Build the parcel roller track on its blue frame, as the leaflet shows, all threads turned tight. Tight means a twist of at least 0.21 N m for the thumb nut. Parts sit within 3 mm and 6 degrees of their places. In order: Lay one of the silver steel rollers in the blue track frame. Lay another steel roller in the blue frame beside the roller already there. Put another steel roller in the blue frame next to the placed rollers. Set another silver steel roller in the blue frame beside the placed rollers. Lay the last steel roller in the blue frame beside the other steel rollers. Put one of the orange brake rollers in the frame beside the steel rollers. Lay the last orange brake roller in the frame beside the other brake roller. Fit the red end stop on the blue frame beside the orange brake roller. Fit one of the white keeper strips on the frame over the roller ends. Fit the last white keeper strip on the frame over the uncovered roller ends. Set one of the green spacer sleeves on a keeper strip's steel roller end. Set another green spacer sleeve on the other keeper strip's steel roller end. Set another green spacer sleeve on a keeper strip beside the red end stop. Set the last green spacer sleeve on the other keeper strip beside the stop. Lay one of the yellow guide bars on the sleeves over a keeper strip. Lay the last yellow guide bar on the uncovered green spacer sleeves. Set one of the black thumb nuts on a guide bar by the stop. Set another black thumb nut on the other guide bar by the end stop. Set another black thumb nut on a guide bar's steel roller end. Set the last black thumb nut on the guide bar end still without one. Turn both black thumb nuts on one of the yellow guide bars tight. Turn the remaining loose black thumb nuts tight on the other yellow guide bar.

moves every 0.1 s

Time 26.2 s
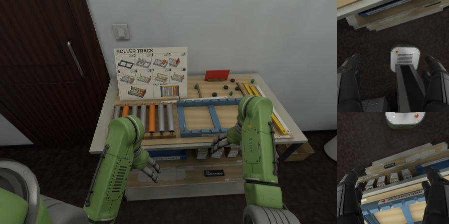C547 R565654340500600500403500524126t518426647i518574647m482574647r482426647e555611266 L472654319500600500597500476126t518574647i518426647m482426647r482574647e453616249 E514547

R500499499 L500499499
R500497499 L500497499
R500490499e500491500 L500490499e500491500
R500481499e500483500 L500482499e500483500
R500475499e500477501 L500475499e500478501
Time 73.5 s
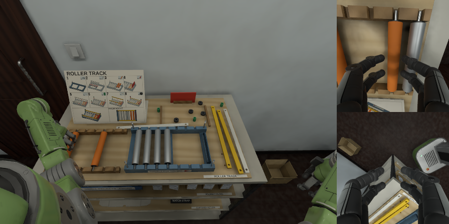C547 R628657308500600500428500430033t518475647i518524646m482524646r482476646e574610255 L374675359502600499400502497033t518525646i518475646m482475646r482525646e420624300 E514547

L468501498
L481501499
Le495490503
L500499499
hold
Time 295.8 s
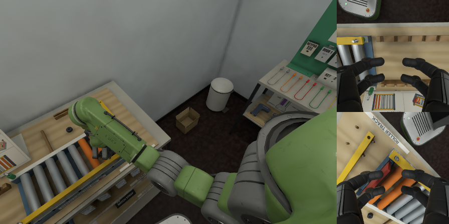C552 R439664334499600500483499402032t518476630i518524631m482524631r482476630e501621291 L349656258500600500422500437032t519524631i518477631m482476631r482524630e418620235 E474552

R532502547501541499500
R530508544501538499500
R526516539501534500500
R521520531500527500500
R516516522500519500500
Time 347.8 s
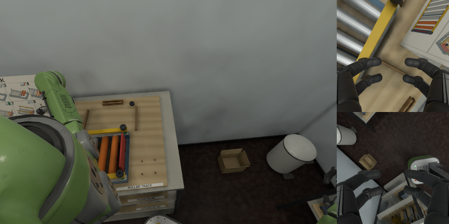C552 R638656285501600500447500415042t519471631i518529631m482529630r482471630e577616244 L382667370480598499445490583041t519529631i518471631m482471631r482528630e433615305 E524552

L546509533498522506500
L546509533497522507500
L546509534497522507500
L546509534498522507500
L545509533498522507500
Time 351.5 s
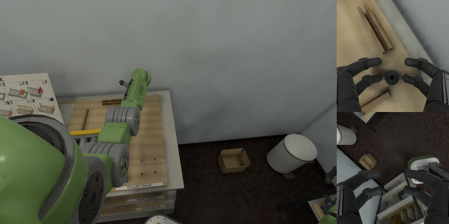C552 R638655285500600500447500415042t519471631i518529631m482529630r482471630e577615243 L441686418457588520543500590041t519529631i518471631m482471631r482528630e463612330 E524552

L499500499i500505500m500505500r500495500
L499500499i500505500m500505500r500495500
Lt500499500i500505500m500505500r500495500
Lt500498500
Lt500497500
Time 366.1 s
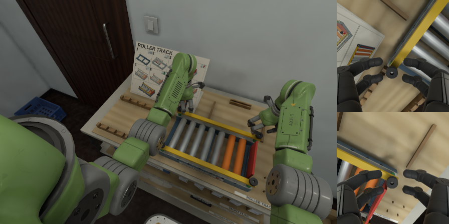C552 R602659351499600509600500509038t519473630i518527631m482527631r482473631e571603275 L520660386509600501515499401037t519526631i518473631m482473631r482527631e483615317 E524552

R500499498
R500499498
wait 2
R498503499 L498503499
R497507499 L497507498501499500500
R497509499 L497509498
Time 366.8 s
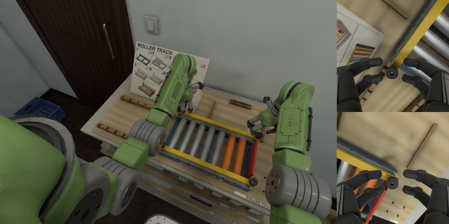C552 R601661351499600508600500509038t519473630i518527631m482527631r482473631e571604275 L520662386509600501515500401037t519526631i518473631m482473631r482527631e483616316 E524552

R498508499 L499508499
R499508499 L499507499
R499507499 L500506499
R500504499 L500503499
hold
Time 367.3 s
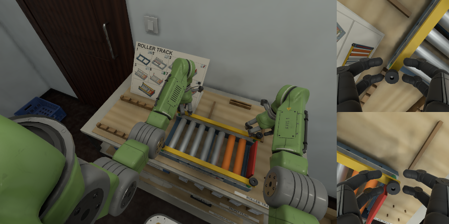C552 R601665351499600509600500510038t519473630i518527631m482527631r482473631e571606275 L520665386509600502516500401037t519526631i518473631m482473631r482527631e483618315 E524552

L499500498
R499499498
Rt500503500i500497500m500497500r500503500 L499499499500501500500t500497500i500503500m500503500r500497500
R499498498t500505500i500495500m500495500r500505500 L500499499500502500500t500495500i500505500m500505500r500495500
R499498498500502500500i500495500m500495500r500505500 L500499498500503500500i500505500m500505500r500495500
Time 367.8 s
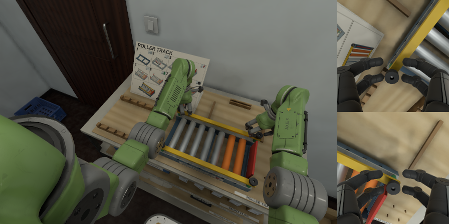C552 R601665351499600509600500509035t519474630i518526631m482526631r482475631e571606274 L520665386509600502515500401034t519525631i518475631m482474631r482525631e483618315 E524552

R500498499500505500500t500503500i500495500m500495500r500505500 L500499498500505500500i500505500m500505500r500495500
R501499499500511500500t500502500i500495500m500495500r500505500 L500499497500511500500t500498500i500505500m500505500r500495500
R504499498500529500500t500502500i500495500m500500499r500505500 L499499494500530500500i500504500m500500499r500495500
R506499497500549500500t500503500r500500499 L498499491500549500500t500497500i500503500
R507500495500559500500t500503500m500501499r500499500 L496500490500558500500t500497500r500500499
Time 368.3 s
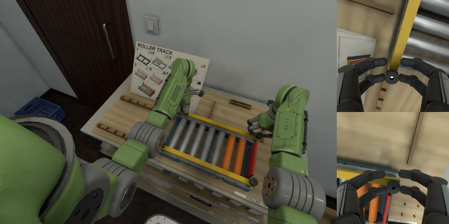C552 R603665351503600508595500468022t519480630i518518631m482522631r482481631e571608274 L520665384508600498473500404022t519520631i518482631m482477631r482519631e483616315 E524552

R507499494500561500500t500500499i500497499m500497499r500503499 L495500491500561500500t500499499i500503499m500505499r500496498
R506500492500561500500t500501499i500495498m500493498r500507498 L493499493500561501500t500495496i500512494m500515494r500487493
R505500492500560499500t500501499i500495498m500493498r500508498 L492499494500561501500t500489493i500519488m500523488r500478488
R503501490500561499500t500502499i500496498 L492499496500561500500t500488493i500519488m500525486r500476485
R501501489500561500500r500507498 L491499497500561500500t500494497i500509495m500522488r500478487
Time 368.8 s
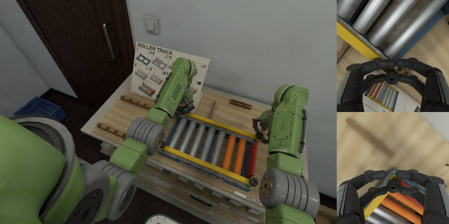C552 R606664347509600502514500401014t519482629i518512629m482519630r482481630e571611275 L516666380502600492402500481000t519510625i518497622m482479630r482519630e483611315 E524552

R499501489500561500500 L491499499500561500500t500507504i500486508m500504500r500498500
R497502489499561500500 L492499501500561500500t500507505i500486508m500505500e502485502
R495502489499561500500 L493499503500561500500m500506500r500497500e502486502
R494502490500561500500 L494499504500561500500e502488501
R492502492500560500500 L495500506500561500500m500507499r500495499e502491501
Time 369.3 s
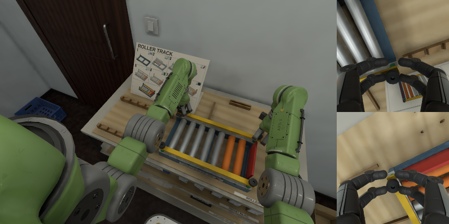C552 R604665343505600494417501444013t519483629i518511628m482519630r482481631e571614276 L511667382494600495439500579017t519517630i518484630m482480632r482521632e483606315 E524552

R491502493499560501500 L497500507500562500500r500494498e501494501
R490502495499561501500e502503504 L499500507501561500500m500507498r500493498e501499500
R490502498499561501500m500496498e501500501 L501500507501561500500m500508497r500492497e501499500
R490502500500561501500t500501500i500499500m500494498r500508497e501498502 L503500507500561500500e501502500
R490502502500561501500i500498500r500509497 L505500506500561500500m500508497r500491497
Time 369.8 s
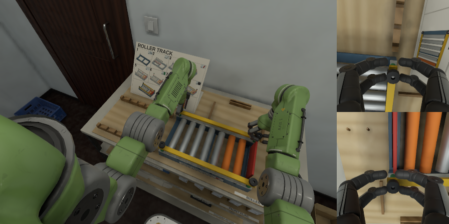C552 R600665343497600493413501549012t519483629i518511628m482519630r482481630e572615277 L511666387493600503544500590018t519517630i518483630m482481632r482521632e483604314 E524552

R492502504500560501500t500500502i500506503m500498501r500502501 L507500504501561500500r500490496
R493502505500560501500e502506502 L509500503501561500500m500509496e501502499
R495502506500561501500m500497501r500503500e501501500 L510500501500561500500r500489495e501502500
R497502506500561501500r500503500e502499500 L510500499500561500500r500489495e500503501
R499502506500561501500m500496500e501500501 L510500496500561500500m500510495r500488495e500502500
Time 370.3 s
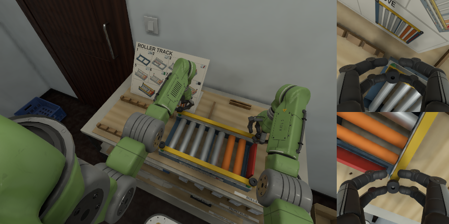C552 R597665347492600500504500600018t519483631i518517631m482519631r482481631e572617276 L515666390500600508600500500018t519517630i518483630m482481632r482520632e483604314 E524552

R501502506501561501500r500504500e501502500 L509500494500561500500e500499501
R503503505501561501500r500504499e500503499 L508500493500561499500m500511495r500488495e500501501
R504503504501557501500m500495500e500503499 L507500492500557499500e500501502
R502503501500536501500r500505499 L504500493500536499500m500512494r500488494
R500503499500514500500m500494499 Lm500513494r500487494
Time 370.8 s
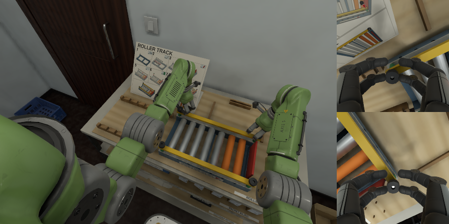C552 R599664350495600507583500555018t519483631i518517631m482519631r482481631e572618276 L519666388507600505559500419018t519517630i518483630m482480632r482519631e482604314 E524552

L500500498499502500500
Rr500505498 Lm500514493
Rm500493498 Lm500515493
R500499499500500500500r500506498 Lr500487493
Rm500492498 Lm500516492
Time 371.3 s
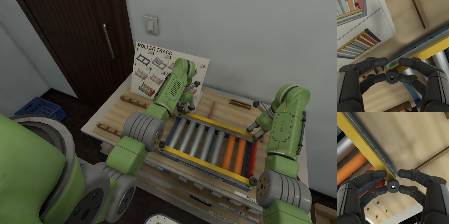C552 R599664351497600507586499551018t519483631i518517631m482519632r482482631e572618276 L519666388507600504555500416018t519517630i518483630m482480632r482519631e482604315 E524552

Rr500506497 Lr500486493
Rm500492497r500507497 Lm500517492
Rt500498500i500502500m500494497r500505497 Lt499502500i500497500m500515492r500488493
R498501498500499501500t500493500i500507500m500500497r500499497 L499499498500499500500t499508500i500491500m500509493r500494494
R497503498500497501500t500491500i500509499m500504496r500496496 L499499498500497500500t500509500i500491500m500506493r500497494
R497501498500495501500i500507500m500505497r500494497 L499497498501495500500i500493500m500505493r500498494
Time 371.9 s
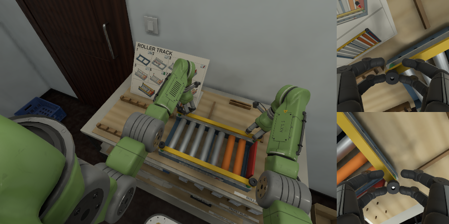C552 R599665350495600507585500553032t519475631i518524630m482520629r482480629e571618276 L519667387507600504557500418033t518525630i518476630m482479629r482519629e482604314 E524552

R497497497500493500500i500504500m500506499r500494500 L498494499501493500500m500504495r500500496
R497494495501477500500m500505501r500495502 L496492500500476500500r500501498
R495494493501455500500m500503502 L494493502500454500500m500502498r500502500
R496496491500442500500m500502502 L493496503500442500500m500499500r500504502
R497499491499439500500 L492499503500439500500m500493504r500505504
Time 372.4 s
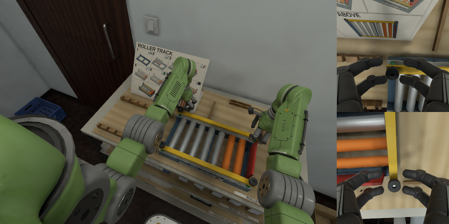C552 R597663348492600503533500594037t519473631i518526631m482526630r482474630e572615276 L516664389503600508596500471037t519527630i518474630m482481626r482522627e482606314 E524552

R498500491499439500500 L491500501500439500500m500492505r500505504
R499499491500439500500 L490499499501439500500
R501499490500439500500 L491499496501439500500
R504498490500439500500 L492499493500439500500
R505499491500439500500 L493499492500439501500
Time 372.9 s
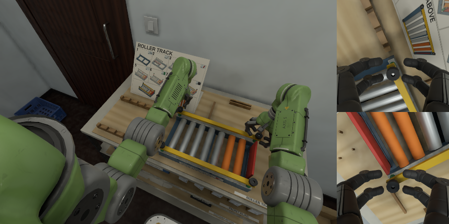C552 R598663343494600494430500572037t519473631i518526631m482527631r482474630e572609276 L512664388494600506568499573037t519527630i518474630m482474630r482526631e482610314 E524552

R507499493500439500500 L494499492500439501500
R508500496500439500500 L497500491500439500500
R509499498500439500500 L499499490500439500500
R508499499500439500500 L500499490500439500500
R508499501500439499500 L502499490500439500500
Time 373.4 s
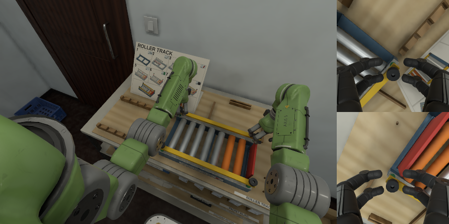C552 R603663342502600492405499469037t519473631i518526631m482527631r482474630e571604275 L511664383492600498464499593037t519527630i518474630m482474630r482526631e483613315 E524552

R507499503500439499500 L503500491500439500500
R506499504500439500500e500498501 L505499492500440500500e501503504
R505499506500439500500e500502500 L507499493500440499500e501500502
R504499507500439500500 L508499495500439499500
R501499507501439500500 L508500497499439500500
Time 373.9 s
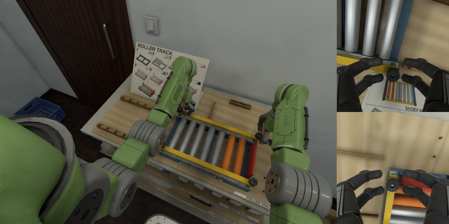C552 R606663346508600498486499401037t519473631i518526631m482527631r482474630e571602275 L514664380499600492400500509037t519527630i518474630m482474630r482526631e483615316 E524552

R499499508501439500500e500504499 L508499500499439500500e501504505
R497500507500439500500 L508499502500439500500
R496499507500439500500 L507499503501439500500
R494499506501439500500 L506499505501439500500
R492499505501439500500 L505499506500439499500
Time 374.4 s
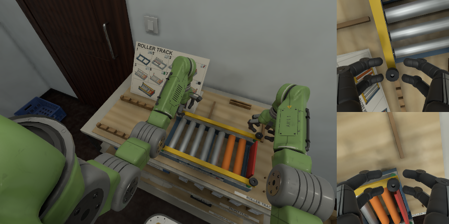C552 R604663350506600506576500435037t519473631i518526631m482527631r482474630e571601274 L519664382506600495438500421037t519527630i518474630m482474630r482526631e483619317 E524552

R491503502500440500500 L503502507500439499500
R491505501500441500500e502511502 L501506507500440500500e500505501
R494505499500459500500 L500505505500459500500
R497502499500482500500 L500502501500482500500
L499499499501496500500
